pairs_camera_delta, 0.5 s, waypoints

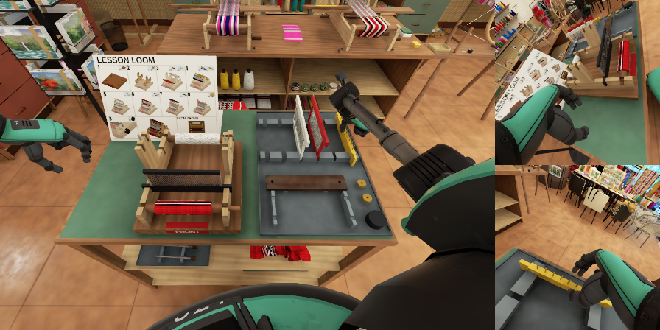R 373 -129 799, 0 39 92, 100 0 0, 34, tips 15 22 124, 24 71 125, 7 71 125, -10 40 66, -21 39 60. L -428 -7 535, -1 62 79, -78 49 -39, 44, tips 15 -17 124, 24 -76 125, 6 -77 125, -10 -40 66, -21 -39 60. Base. Head -20 51. Camera 1426, 1 -62 -79

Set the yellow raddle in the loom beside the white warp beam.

R: position x=+0 y=+19 z=+25 rotation rx=+0.0 ry=-0.2 rz=+0.3 grip=-18 thumb thumb_x=+0 thumb_y=+11 thumb_z=+0 index index_x=+0 index_y=-9 index_z=+0 middle middle_x=+0 middle_y=-9 middle_z=+0 ring ring_x=+0 ring_y=-1 ring_z=-1 little little_x=+0 little_y=+0 little_z=-1 | L: grip=+1 thumb thumb_x=+0 thumb_y=+0 thumb_z=+0 index index_x=+0 index_y=+0 index_z=+0 middle middle_x=+0 middle_y=+0 middle_z=+0 little little_x=+0 little_y=+0 little_z=+0 | base forward=+0 left=+0 turn_left=+0.0 | head pan=+0.1 tilt=+0.0
